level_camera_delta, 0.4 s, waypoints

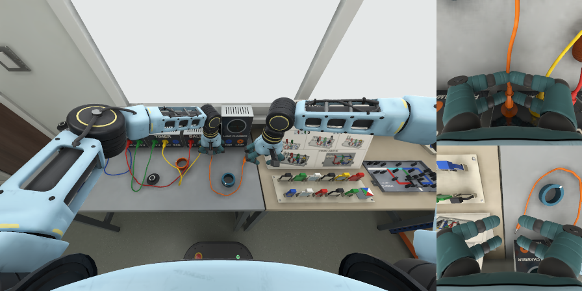R 160 466 292, 0 100 0, -100 0 0, 23, tips 19 -20 109, 19 20 109, -19 20 109, -19 -19 109. L -31 561 398, 0 100 2, -100 0 -1, 0, tips 19 6 105, 19 -5 106, -19 -11 107, -19 11 107. Base. Head 0 52. Camera 592, 0 79 62, 100 0 0

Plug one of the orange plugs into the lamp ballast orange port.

R500500501499500500501t500499500i500500500m500500500r500500500 L500500516500500500500t500489490i500517484m500519481r500481481 B500501500 E499500
